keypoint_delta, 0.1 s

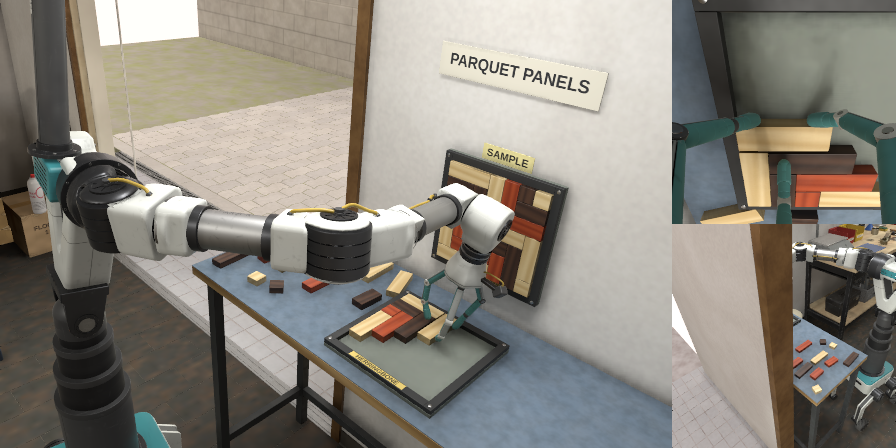R 269 764 1022, -16 97 16, -96 -11 -27, 57, tips 0 -35 200, 30 17 199, -30 18 199. Base. Camera 797, 2 46 89, 100 -5 0

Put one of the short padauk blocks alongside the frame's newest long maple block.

R496488504509501497500503495t500500500i500500500m500500500 B500500500
